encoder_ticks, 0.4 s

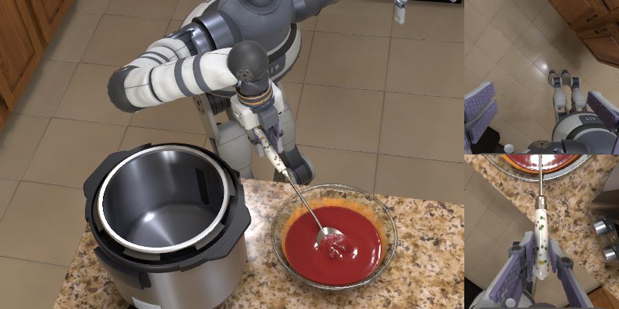R joints -30 136 -95 84 122 110 -131, 405 -226 147, 2 11 -99, -5 -99 -11, 20. L joints 170 38 71 84 -46 -115 47, 345 221 214, 0 0 -100, 0 -100 0, 120. Torso joints 392. Camera 1164 -701 1200, -57 30 -77, 54 84 -8
1706,3596,963,3006,3431,3295,560,20,3978,2484,2857,2999,1526,744,2586,120,392

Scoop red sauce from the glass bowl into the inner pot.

1705,3519,969,3161,3356,3189,604,0,3978,2484,2858,2999,1527,744,2587,120,392
